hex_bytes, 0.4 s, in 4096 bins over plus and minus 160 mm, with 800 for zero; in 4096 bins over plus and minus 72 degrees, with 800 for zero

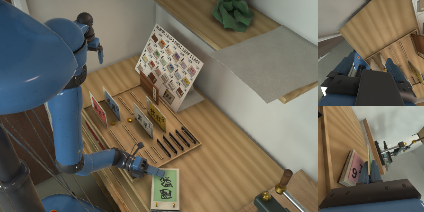R 22 1270 834, 93 7 -36, -1 -98 -22, 9. L -330 1110 1406, 0 100 0, 98 0 -21, 94. Base. Camera 2136, 1 72 70, 100 -1 0

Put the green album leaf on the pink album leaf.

7FB7EC7FE800800800CD9800800800800800800000800800800
